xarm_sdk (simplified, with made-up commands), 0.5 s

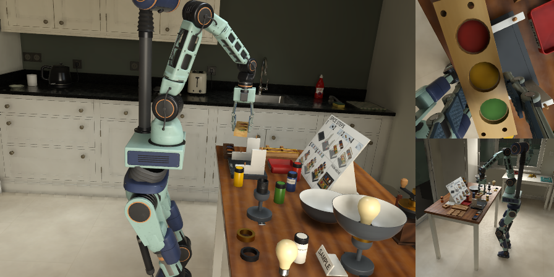R 353 205 204, 0 0 -100, 99 -16 0, 57. Base. Camera 144 -1406 624, 3 96 -29, 100 -2 6
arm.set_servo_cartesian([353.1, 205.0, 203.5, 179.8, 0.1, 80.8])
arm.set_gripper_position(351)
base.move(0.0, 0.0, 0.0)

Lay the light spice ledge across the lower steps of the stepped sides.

arm.set_servo_cartesian([350.9, 182.4, 179.9, 179.8, 0.2, 86.8])
arm.set_gripper_position(292)
